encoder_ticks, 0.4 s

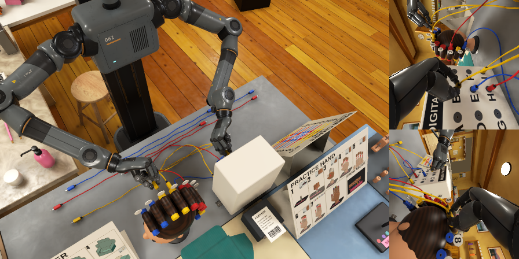R joints 49 83 -68 108 14 7 21, 648 -196 293, 75 12 -65, 14 93 33, 1, tips 18 33 123, 24 57 125, 6 45 63, -14 43 56. L joints 34 58 -59 105 8 -18 6, 646 123 181, 74 6 -67, -26 94 -20, 0, tips 16 -35 123, 24 -56 125, 6 -45 64, -14 -43 56. Torso joints 711. Camera 1031 -274 1196, -45 29 -84, 56 83 -1
2603,2988,1270,3278,2208,2123,2286,1,18,33,123,24,57,125,6,45,63,-14,43,56,2437,2714,1379,3246,2140,1838,2119,0,16,-35,123,24,-56,125,6,-45,64,-14,-43,56,711

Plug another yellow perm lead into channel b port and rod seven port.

2642,2983,1228,3247,2206,2167,2293,0,20,42,120,23,46,121,6,45,64,-13,42,56,2453,2707,1371,3225,2152,1850,2113,0,23,-56,114,22,-35,114,6,-44,64,-13,-43,56,711
